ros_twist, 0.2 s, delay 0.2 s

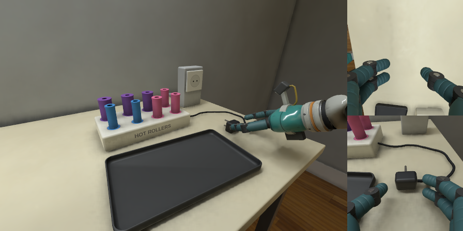R 394 -425 841, 88 0 -48, 0 -100 0, 52, tips 0 -35 145, 12 34 146, -12 34 147. L 454 268 1020, 0 -2 -100, 100 0 0, 46, tips 0 32 146, 12 -31 147, -12 -31 147. Base. Head -33 24. Camera 184 -50 1036, 77 -50 -41, -55 -84 0

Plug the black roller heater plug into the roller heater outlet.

right_twist: {linear: {x: 0.020, y: -0.003, z: -0.012}, angular: {x: 0.02, y: -0.05, z: 0.00}}
right_gripper: {position: 0.043}
right_thumb: {thumb_x: 0.000, thumb_y: 0.037, thumb_z: -0.005}
right_index: {index_x: 0.000, index_y: -0.023, index_z: -0.005}
right_middle: {middle_x: 0.000, middle_y: -0.025, middle_z: -0.005}
left_twist: {linear: {x: 0.000, y: 0.000, z: 0.000}, angular: {x: 0.00, y: 0.00, z: 0.00}}
left_gripper: {position: 0.046}
left_thumb: {thumb_x: 0.000, thumb_y: 0.000, thumb_z: 0.000}
left_index: {index_x: 0.000, index_y: 0.000, index_z: 0.000}
left_middle: {middle_x: 0.000, middle_y: 0.000, middle_z: 0.000}
cmd_vel: {linear: {x: 0.000, y: 0.000}, angular: {z: 0.00}}
head: {pan: 0.00, tilt: 0.00}
